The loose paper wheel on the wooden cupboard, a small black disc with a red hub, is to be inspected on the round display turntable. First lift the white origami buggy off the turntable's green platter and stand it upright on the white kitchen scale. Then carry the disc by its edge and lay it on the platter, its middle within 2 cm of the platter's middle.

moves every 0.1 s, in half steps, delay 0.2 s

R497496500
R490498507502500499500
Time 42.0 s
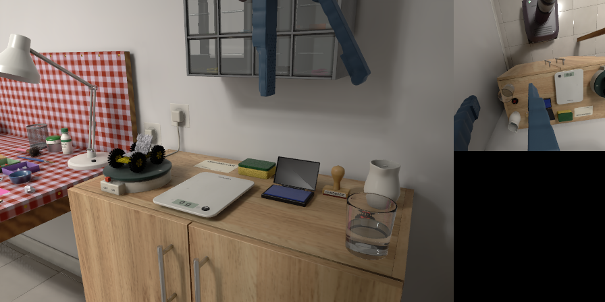C516 R517515379500600500414500550116e482398351

R480504520505500496495
R464510538509500496500
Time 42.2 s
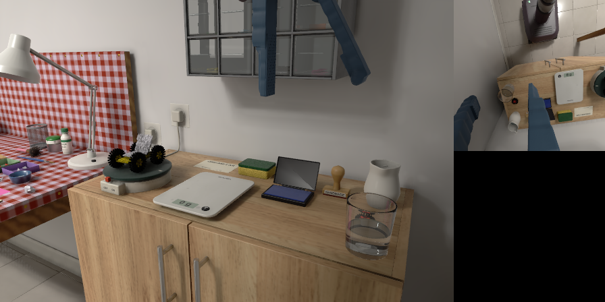C516 R517515379500600500414500550116e482398351

R450514550514498495494
R440520563515498493500
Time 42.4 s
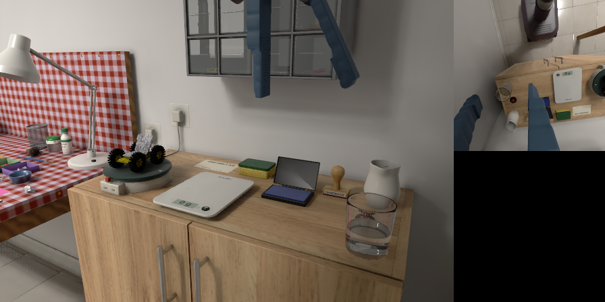C516 R514516382501600502414500550111e480398351

R435520573517500492496
R429522575520498493500
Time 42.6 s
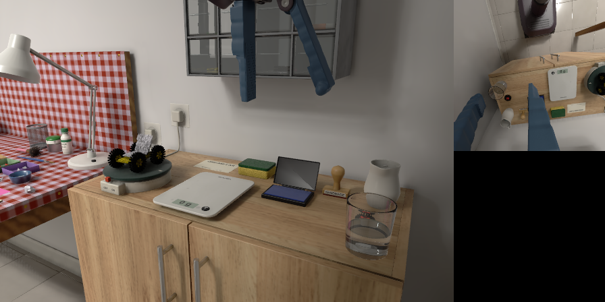C516 R509519388504600507413499550106e477398353

R428520577521498491496
R427520576520498493500
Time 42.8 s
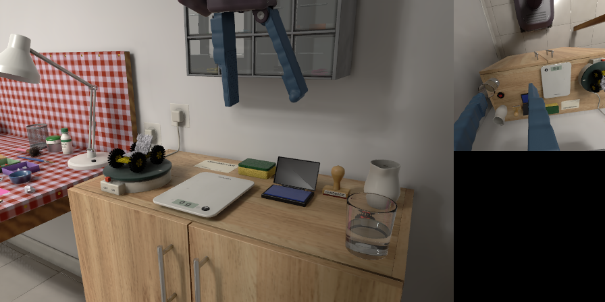C516 R502521396507599513413499549102e472398356

R428522580522498493495
R430524576522498493500
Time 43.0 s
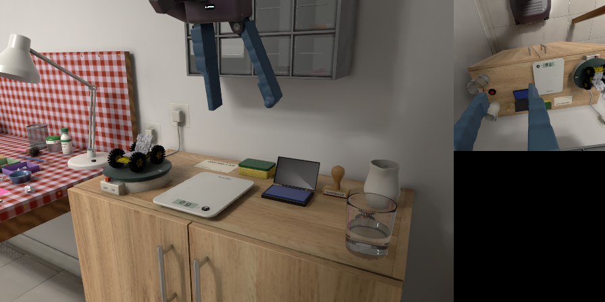C516 R494524405510598519413499549098e467399360

R430522576522498493496
R429520575521498494500
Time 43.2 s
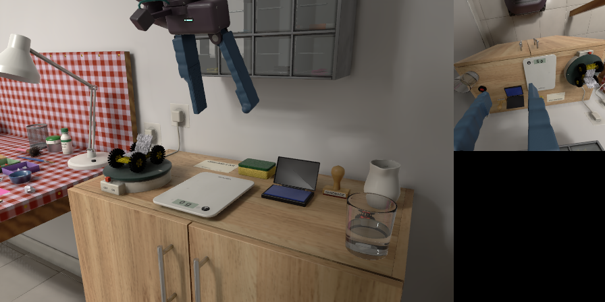C516 R487527413513596526412498548093e462401364

R428522577520498493496
R431520578521498491500
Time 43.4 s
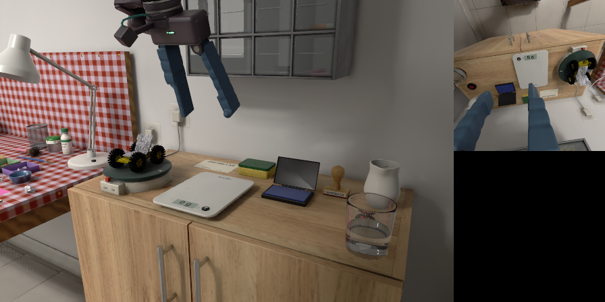C516 R479530421515593533412497547089e456403369

R430520576522498493495
R429520575521498494500
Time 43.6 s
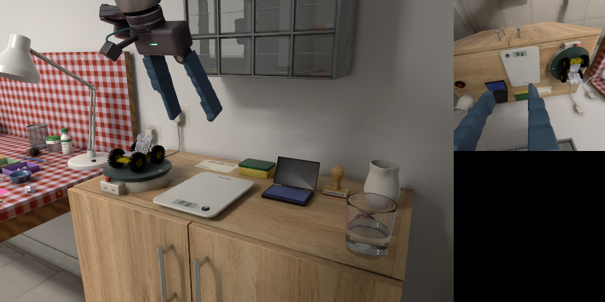C516 R472532430518591539412497547085e449406375

R429522575520498493496e436544551
R429522575521498491500
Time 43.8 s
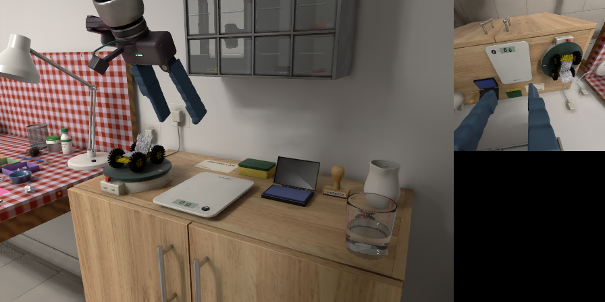C516 R465535438520587545411496546080e442410381

R430520573521498491496
R429520575521498494500
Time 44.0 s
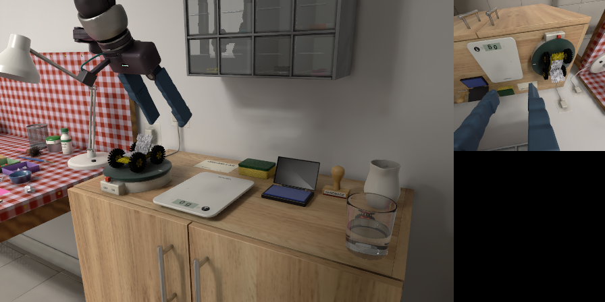C516 R457538446523583551411496546076e434415387

R429522575521498494496
R433520571521498491500
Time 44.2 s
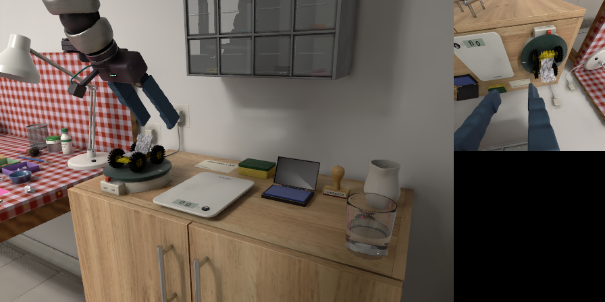C516 R450540454525579556411496545072e425420392

R437518563520498493500
R447514553515498493500
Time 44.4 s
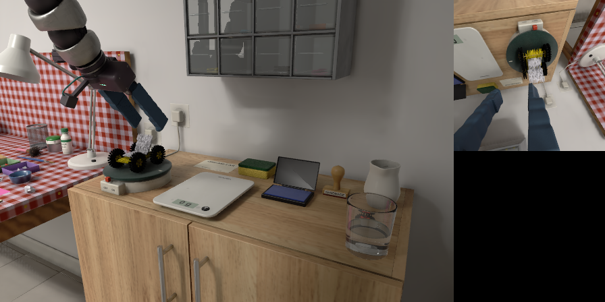C516 R442543463526574562410495544068e416426398

R464508538512498496500
R477504523e486522511
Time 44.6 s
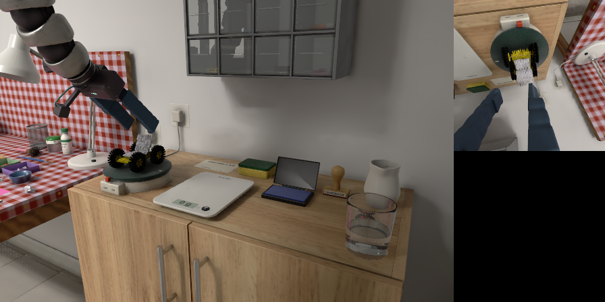C516 R436545469528570566410495544068e407432401

R490500507e505510506
R499494498503500500500e504500502
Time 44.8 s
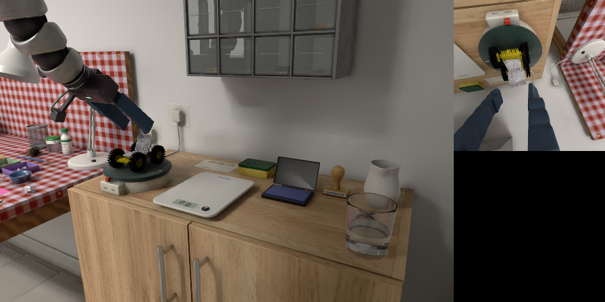C516 R432546473529567568410495543068e402436403

hold
hold
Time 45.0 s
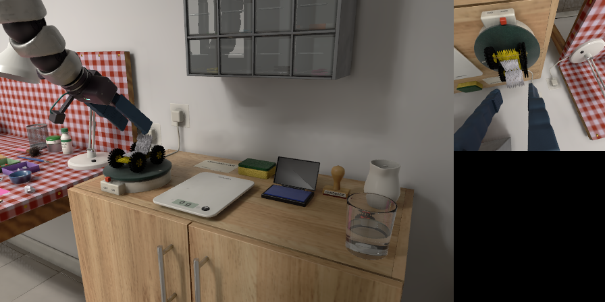C516 R432546474529566569410495543068e402437404

R505504504
R513510513
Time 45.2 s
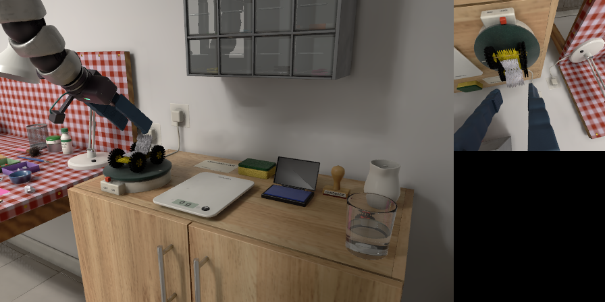C516 R432546474529566569410494543068e402437404

R519518518
R519520521
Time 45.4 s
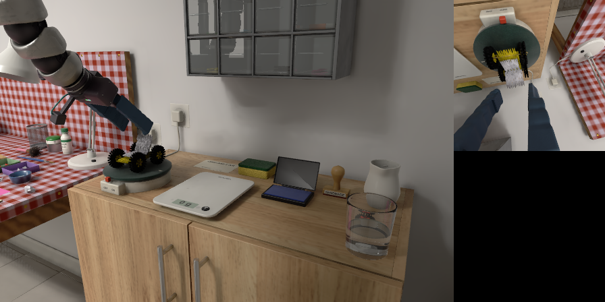C516 R432547475529566569410494543068e402438404

R518520524
R514518522
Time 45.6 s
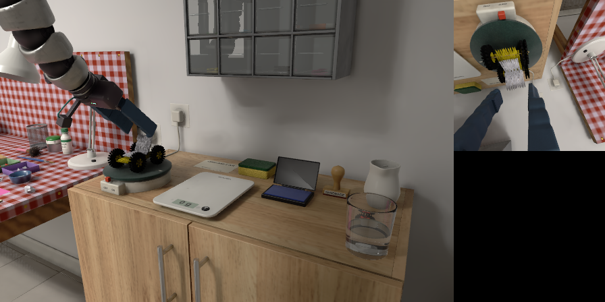C516 R435550477529566569410494543068e404440406

R514516515
R514510509502498499491
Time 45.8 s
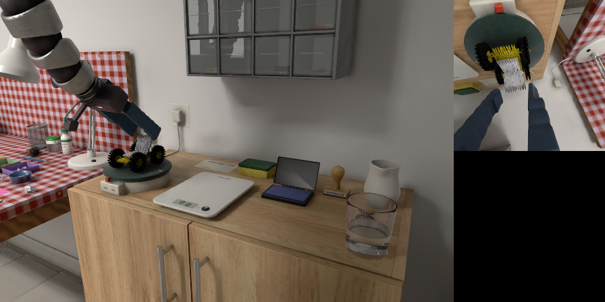C516 R436552480529566569410494543068e406443408

R511504504
R507498500
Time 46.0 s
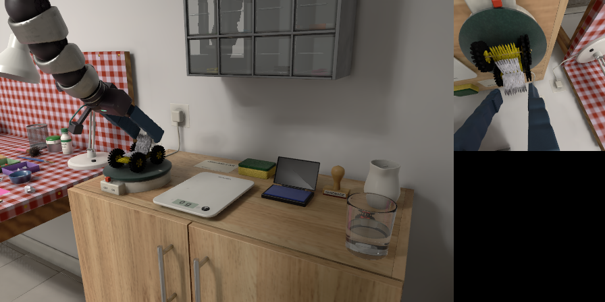C516 R438554482529566569410495543068e407446409

R505496496
hold
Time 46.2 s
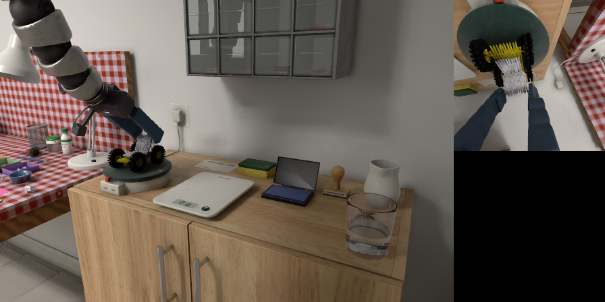C516 R439555482529566569409495542059e409447410

hold
R500496497500500500489
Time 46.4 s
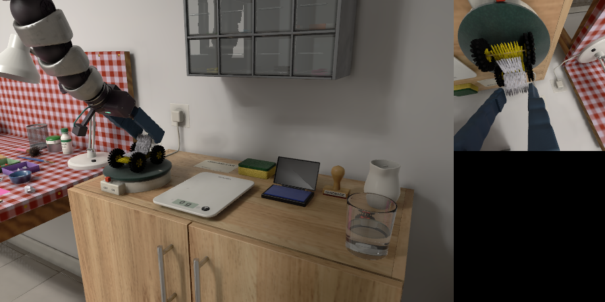C516 R439555482529566570409495542059e409447410

hold
hold
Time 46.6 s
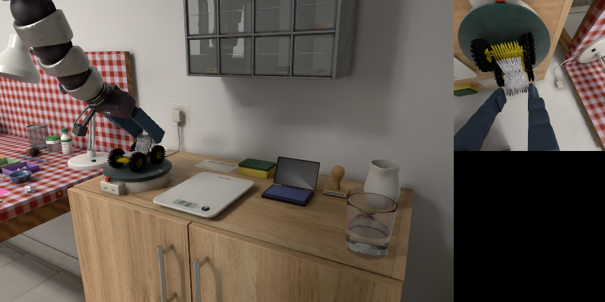C516 R439555482529566570410495542059e409447410

hold
hold
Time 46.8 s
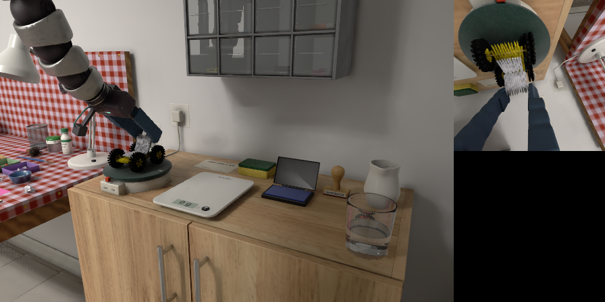C516 R439555482529566569409495542050e409447410

R500496497501500502497
hold
hold
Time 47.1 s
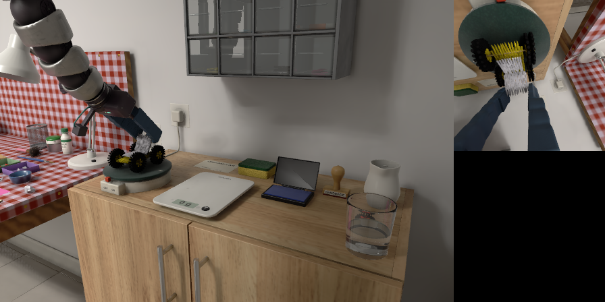C516 R439555482529566570409495542050e409447410

hold
hold
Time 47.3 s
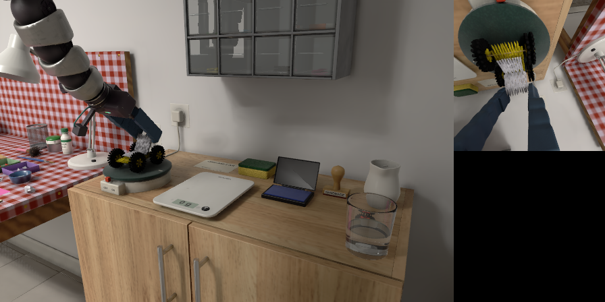C516 R439555482528566570410494542050e410447410

hold
R500494497
hold
R500494497
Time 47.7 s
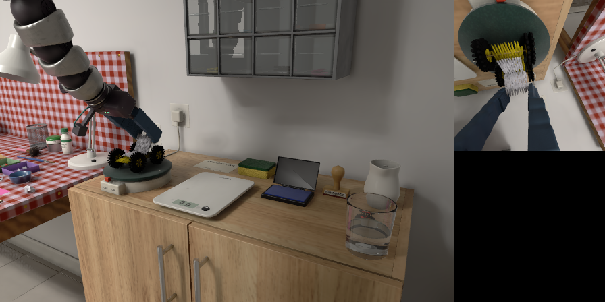C516 R439555482528566570410494542050e410447410

hold
hold
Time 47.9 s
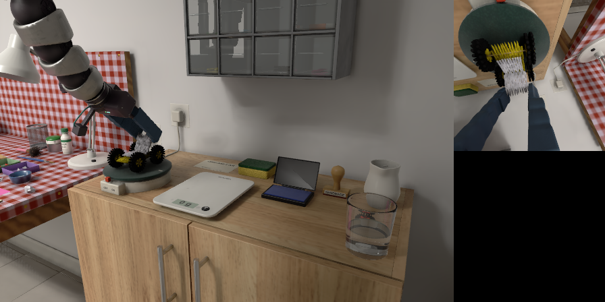C516 R439555482528566570410494542050e410447410

R510482493
R525468486
R546464475
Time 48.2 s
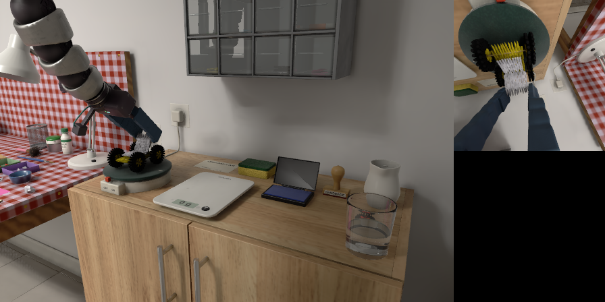C516 R439555482528566570409494542050e410447410

R565468466
R584476456499502498500
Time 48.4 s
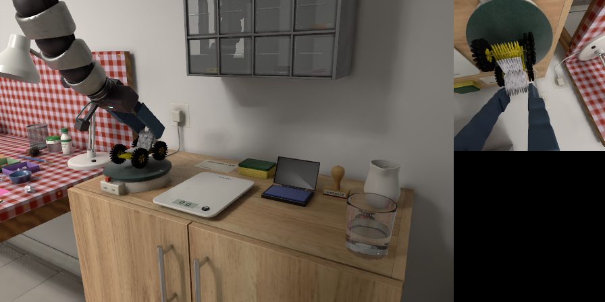C516 R442551480528566570409494542050e412444408

R592486452e595486470
R594494451e605494466
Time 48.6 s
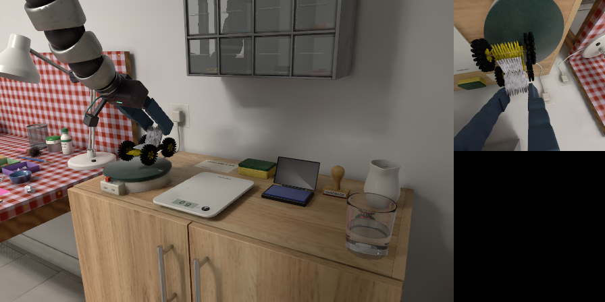C516 R450548476528566570409494542050e418440406

R597498449e604500461
R594506451
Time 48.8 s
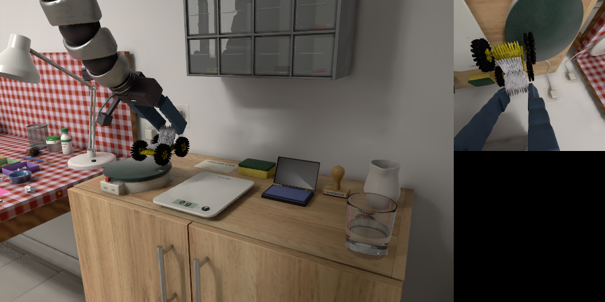C516 R460547472529566570410495542050e428438403

R592512452
R581524458
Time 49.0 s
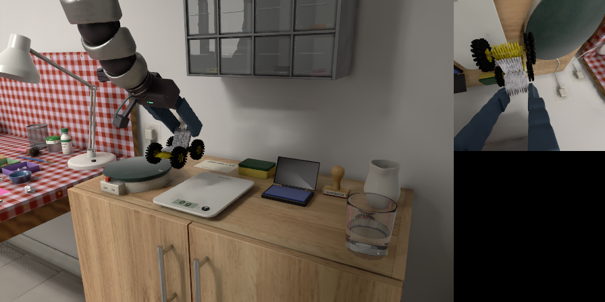C516 R470548466529566570410494542050e440438399

R568532463
R547536472
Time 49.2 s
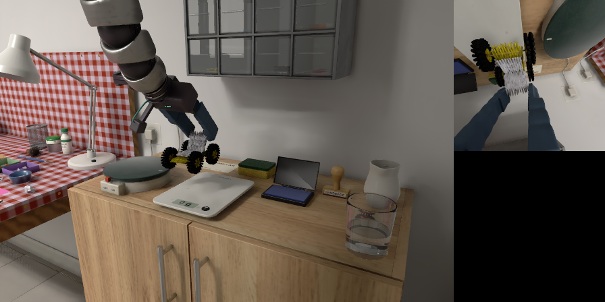C516 R480550462528566570410494542050e450440395

R527530482
R511514492
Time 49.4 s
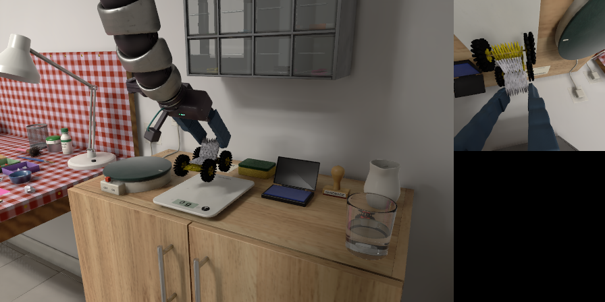C516 R487554458528566570410494542050e458443392

R502502496
hold
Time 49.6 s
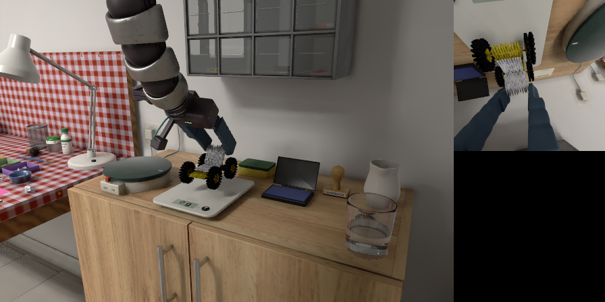C516 R489557457528566570410494542050e462447391

hold
hold
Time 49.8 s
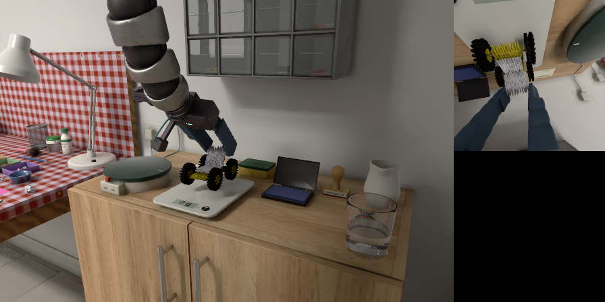C516 R489557457529566570410494543050e462448391

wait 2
R497498500
hold
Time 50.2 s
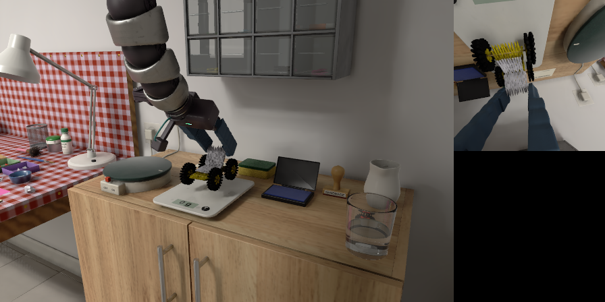C516 R489557457529566570410494543050e462447391

hold
hold
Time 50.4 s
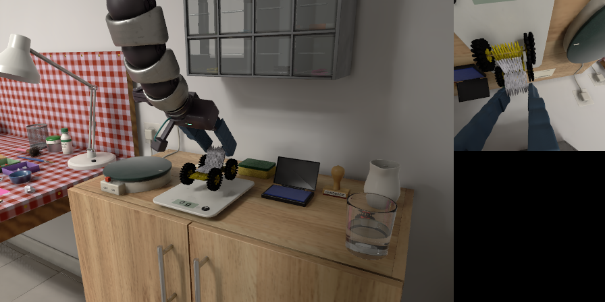C516 R489558457529566570410494543050e462448391

R499504498
R499512498500498500500
R499514498
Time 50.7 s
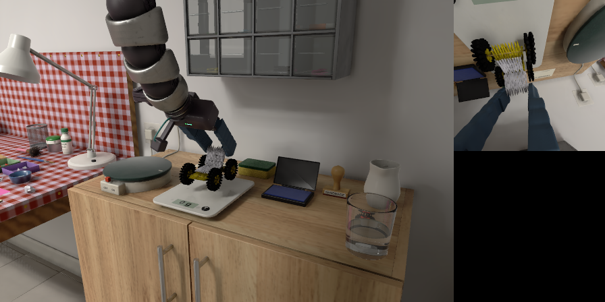C516 R489558457529566569410494543050e462448391

R500510497
R499504498
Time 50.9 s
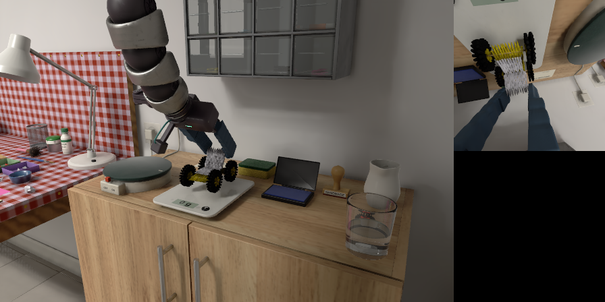C516 R489559457528566570409494542050e462449391

R499498498500500500508
hold
